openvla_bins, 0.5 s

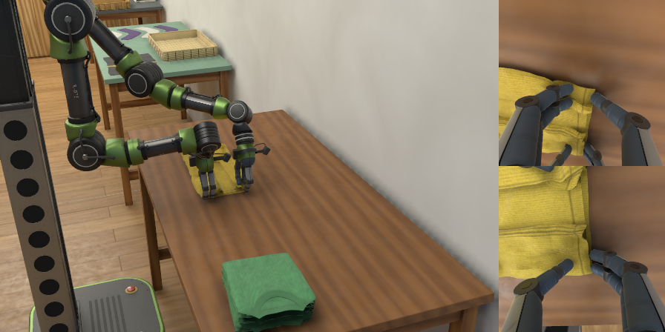R -138 82 1825, 3 88 46, 31 43 -85, 24, tips 0 -21 145, 12 20 147, -12 21 147. L -16 60 1862, -3 87 49, 31 47 -83, 25, tips 0 22 145, 12 -21 146, -12 -21 146. Base. Camera 876, -3 -90 -43

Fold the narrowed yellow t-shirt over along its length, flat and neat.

126 125 133 128 128 128 17 128 133 128 128 123 128 128 122 128 127 125 133 128 128 128 19 128 124 128 128 133 128 128 132 128 128 128 128
